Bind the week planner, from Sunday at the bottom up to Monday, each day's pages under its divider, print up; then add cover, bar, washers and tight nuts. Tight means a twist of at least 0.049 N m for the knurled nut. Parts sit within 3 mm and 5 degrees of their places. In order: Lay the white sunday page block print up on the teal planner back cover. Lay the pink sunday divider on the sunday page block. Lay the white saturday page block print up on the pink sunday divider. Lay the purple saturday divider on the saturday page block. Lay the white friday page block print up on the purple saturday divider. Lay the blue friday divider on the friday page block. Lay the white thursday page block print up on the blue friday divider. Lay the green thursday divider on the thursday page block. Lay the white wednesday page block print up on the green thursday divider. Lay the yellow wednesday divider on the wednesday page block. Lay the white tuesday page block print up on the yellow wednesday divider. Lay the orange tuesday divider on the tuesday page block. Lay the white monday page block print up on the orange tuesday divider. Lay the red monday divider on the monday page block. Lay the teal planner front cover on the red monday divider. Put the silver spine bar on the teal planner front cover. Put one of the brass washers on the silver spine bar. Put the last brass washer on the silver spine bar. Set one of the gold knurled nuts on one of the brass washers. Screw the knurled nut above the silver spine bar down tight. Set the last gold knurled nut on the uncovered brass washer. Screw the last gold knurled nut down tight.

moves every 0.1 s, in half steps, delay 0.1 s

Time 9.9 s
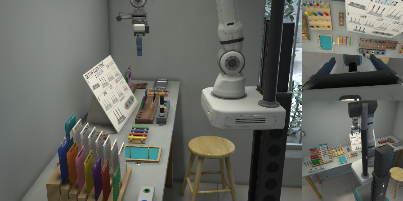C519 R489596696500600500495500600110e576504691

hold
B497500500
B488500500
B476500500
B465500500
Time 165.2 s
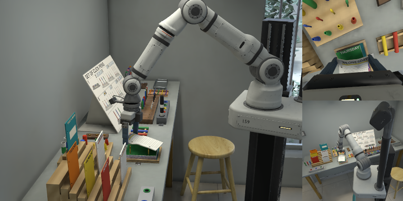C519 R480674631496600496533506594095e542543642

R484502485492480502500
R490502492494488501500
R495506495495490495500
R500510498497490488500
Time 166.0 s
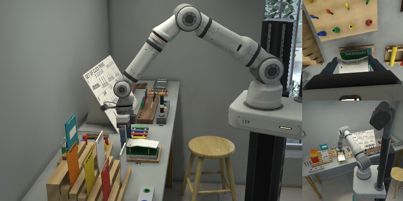C519 R477677627506599488515511598095e537550643

R498504498501492504500
R498502498501494506500
R498504500502498508500
R500506500502502508500
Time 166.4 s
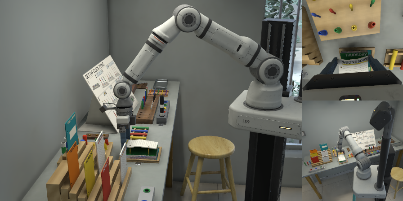C519 R476678627503599489509511599095e536551642

R502506502501504504500
hold
R500502500
R500502498500498500500
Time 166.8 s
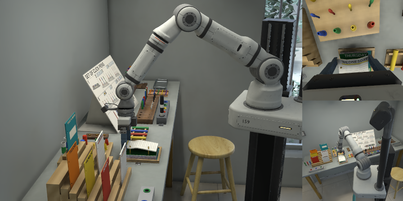C519 R476679627500599489511511599095e537550642

hold
R500502500
hold
hold
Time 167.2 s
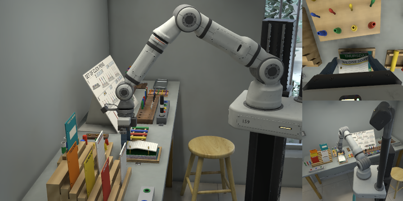C519 R476680627500599489510510599095e536550642

R500498500500500500516
hold
hold
R500500500
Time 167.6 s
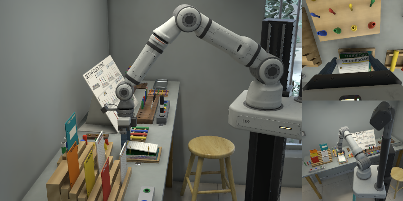C519 R476680627500599489510510599103e536550642

hold
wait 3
R500498502
R501494504
R500488498498500502500
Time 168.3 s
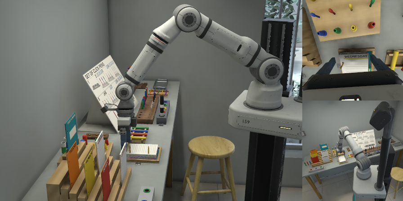C519 R476679628500599489510510599110e536550642

R500482490496500509500
R499466476495500515500
R498448466493498522500
R498436453493498530500
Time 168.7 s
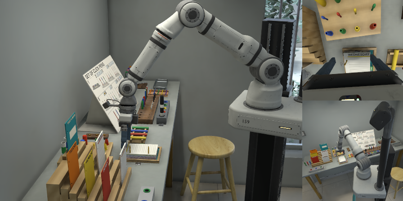C519 R476674624492599487509514599110e539546642

R498432445494498534500
R495434435496498536500
R491440426496496538500
R488448419498494537500
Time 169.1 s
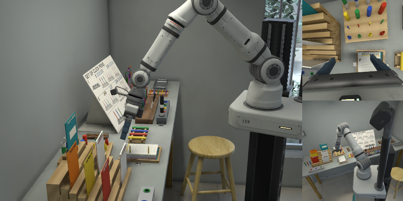C519 R475660612468593482502520598110e550534637

R486456413500494537500
R484466403502494536500
R483472399502494534500
R480474396504496534500
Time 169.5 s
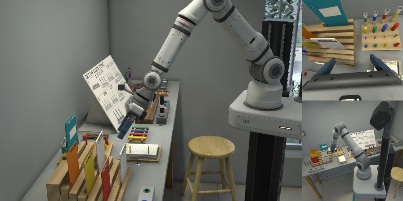C519 R472651592445581481492518598110e557530628

R480476394506498536500
R482480395507500537500
R483480397507502537500
R482482402508504535500
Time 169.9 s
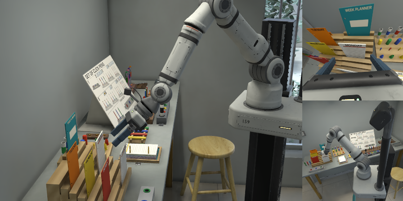C519 R468647570425564484488511599110e559534614

R480482406508508535500
R482484412508512535500
R483486418506514536500
R485488424506516534500
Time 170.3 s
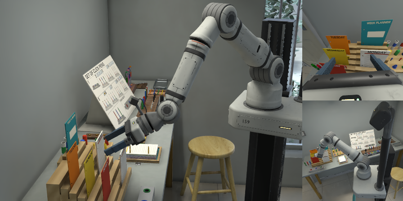C519 R464643550410544493493502600110e561545599

R486490429505518532500
R488492439502518528500
R491494451499518523500
R494496466500514516500
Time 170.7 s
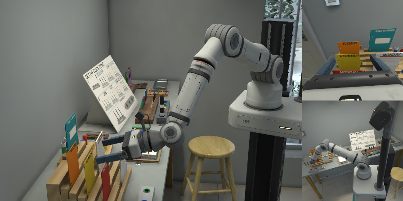C519 R461642536403524507507499600110e561561585

R497498480498508511500
hold
hold
hold
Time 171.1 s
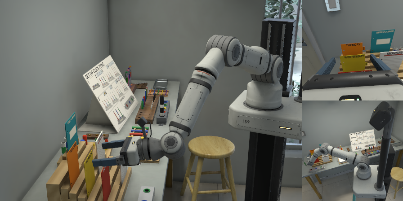C519 R460641532402517512512500599110e562570580

R500498500
hold
hold
R496504501
R488510501
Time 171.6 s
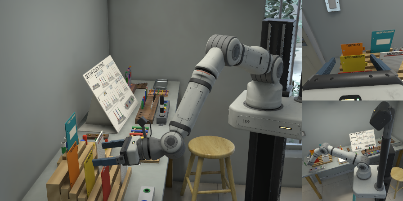C519 R460641532402517512512501599110e562569580

R480518501
R471522500
R467518501
R468510503
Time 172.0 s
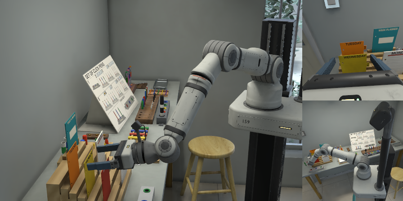C519 R455645532402517512512500599110e559574580

R474504504
R482504504
R492502502
hold
